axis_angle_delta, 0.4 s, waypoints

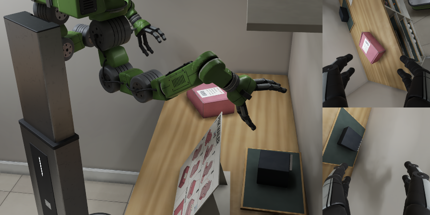R 264 -740 1236, 69 -33 -64, 58 -27 77, 126, tips 19 -74 147, 18 74 147, -18 74 147, -18 -74 147. L 583 135 1114, 13 -71 -70, -6 69 -72, 110, tips 18 63 146, 18 -63 147, -18 -62 146, -18 62 146. Base. Camera -815 -1459 1931, 58 65 -48, 73 -68 -3

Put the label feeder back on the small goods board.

right position: -0.2 -0.3 -0.1; rotation: 0.76 -0.63 0.15 0.2; index: 0.0 0.0 0.0; middle: 0.0 -0.1 0.0; ring: 0.0 0.0 0.0
left position: -0.1 -0.3 0.1; rotation: 0.91 -0.42 -0.05 0.1; gripper: 10.9; thumb: 0.0 0.0 0.0; index: 0.0 0.0 0.0; middle: 0.0 0.0 0.0; ring: 0.0 0.0 0.0
base: -0.8 -0.7 -11.0
